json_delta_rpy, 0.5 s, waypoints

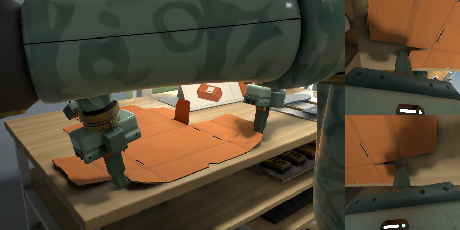R 392 -115 17, 1 21 -98, -9 -97 -21, 0. L 425 289 17, -2 -21 -98, -7 -97 21, 0. Base. Camera -51 585 322, 71 -64 -31, -67 -74 0

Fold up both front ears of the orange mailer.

{"right": {"position": {"x": 2.2, "y": 27.0, "z": 27.8}, "rotation": {"roll": 21.8, "pitch": -2.0, "yaw": -0.3}}, "left": {"position": {"x": -2.8, "y": -27.9, "z": 29.1}, "rotation": {"roll": -21.9, "pitch": 1.4, "yaw": -0.2}}, "base": {"forward": -0.1, "left": 0.3, "turn_left": 0.0}}
